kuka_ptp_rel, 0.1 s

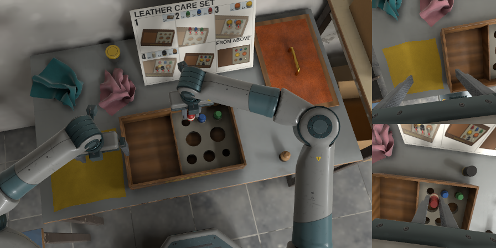R joints 109 17 -102 83 -71 87 -116, 647 -42 117, 0 -1 -100, 0 -100 1, 29. L joints 107 48 -91 110 105 -97 64, 549 251 134, 0 0 -100, 0 -100 0, 128. Torso joints 518. Base. Camera 265 48 1264, 29 -6 -95, -17 -99 1

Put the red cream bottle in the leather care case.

R: PTP_REL {A1 -0.67, A2 -0.16, A3 -0.85, A4 0.29, A5 -0.49, A6 -1.23, A7 0.23}
R: GRIP(22.8)
L: PTP_REL {A1 0.07, A2 -0.02, A3 0.03, A4 -0.03, A5 0.07, A6 -0.06, A7 0.01}
